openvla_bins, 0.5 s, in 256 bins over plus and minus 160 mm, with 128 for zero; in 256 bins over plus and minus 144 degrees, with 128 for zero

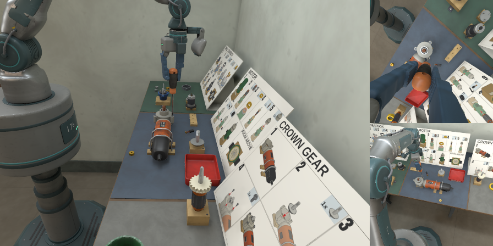R -34 -182 895, -6 87 48, 92 -14 36, 31. Base. Camera 513, 4 -88 -48

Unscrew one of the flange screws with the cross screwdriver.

115 125 131 131 81 102 2 128 128 128
